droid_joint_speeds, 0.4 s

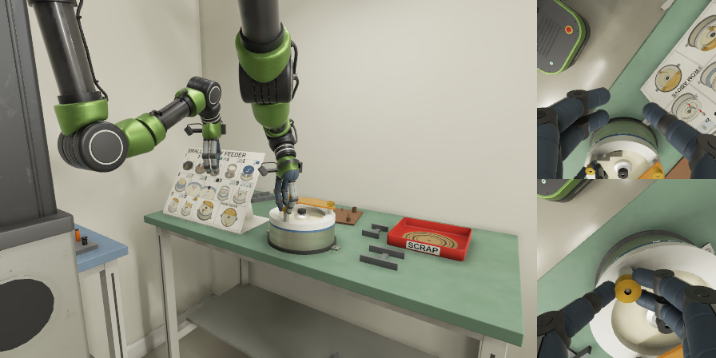R joints -31 44 32 -17 -110 -28, 577 45 135, 3 3 -100, 53 85 4, 14, tips 0 -17 145, 12 14 147, -12 15 146. L joints 3 1 116 -18 -81 -154, 511 274 243, 0 0 -100, 86 52 0, 30, tips 0 24 146, 12 -24 147, -12 -23 147. Torso joints 826. Base. Camera -186 -455 409, 79 58 -20, 59 -80 -1

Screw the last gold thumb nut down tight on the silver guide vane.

[0.19, -0.10, 0.19, 1.20, 0.03, 1.95, 1.00, 0.000, 0.000, 0.000, 0.000, 0.000, 0.000, 0.000, 0.000, 0.000, 0.00, 0.00, 0.00, 0.00, 0.00, 0.00, 0.76, 0.000, 0.000, 0.000, 0.000, 0.000, 0.000, 0.000, 0.000, 0.000, 0.000, 0.000, 0.000, 0.000]
